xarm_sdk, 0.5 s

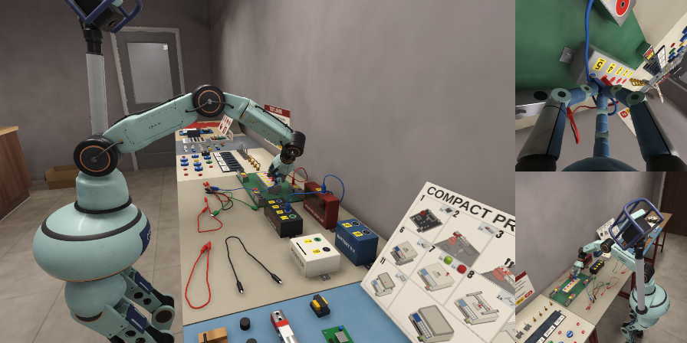R 618 154 84, -4 68 -73, -6 73 68, 6, tips 0 -14 147, 6 7 146, -8 7 147. Base. Camera 236 -915 499, 25 91 -33, 96 -27 -1
arm.set_servo_cartesian([617.6, 153.7, 83.9, 137.2, 0.9, -175.8])
arm.set_gripper_position(36)
arm.move_thumb(0.0, -13.8, 146.8)
arm.move_index(5.9, 6.8, 146.3)
arm.move_middle(-7.8, 6.5, 146.8)
base.move(0.0, 0.0, 0.0)

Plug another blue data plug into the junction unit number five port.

arm.set_servo_cartesian([617.4, 157.8, 68.8, 142.1, 0.9, -175.7])
arm.set_gripper_position(0)
arm.move_index(-2.3, 2.0, 141.4)
arm.move_middle(0.1, 4.4, 143.2)
base.move(0.1, 0.2, 0.0)
